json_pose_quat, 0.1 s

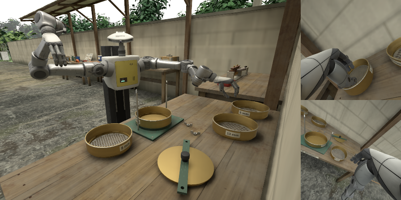R 398 -545 351, 0 0 -100, 100 0 0, 104, tips 9 -10 133, 25 112 135, 7 113 135, -11 113 131. L 893 300 117, 41 19 -89, -81 -38 -45, 28, tips 15 -29 134, 25 -73 135, 7 -73 135, -11 -73 131. Base. Camera 1340 -701 424, -75 58 -32, 62 78 -2
{"right": {"position": [0.398, -0.545, 0.351], "rotation": [0.001, -0.707, -0.707, 0.000], "gripper": 0.104, "thumb": [0.009, -0.010, 0.133], "index": [0.025, 0.112, 0.135], "middle": [0.007, 0.113, 0.135], "ring": [-0.011, 0.113, 0.131]}, "left": {"position": [0.893, 0.300, 0.117], "rotation": [0.193, -0.820, 0.524, -0.125], "gripper": 0.028, "thumb": [0.015, -0.029, 0.134], "index": [0.025, -0.073, 0.135], "middle": [0.007, -0.073, 0.135], "ring": [-0.011, -0.073, 0.131]}, "base": [0.000, 0.000, 0.000]}

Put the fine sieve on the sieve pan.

{"right": {"position": [0.397, -0.545, 0.351], "rotation": [0.002, -0.707, -0.707, 0.000]}, "left": {"position": [0.900, 0.311, 0.099], "rotation": [0.199, -0.825, 0.515, -0.121], "middle": [0.007, -0.072, 0.135]}}
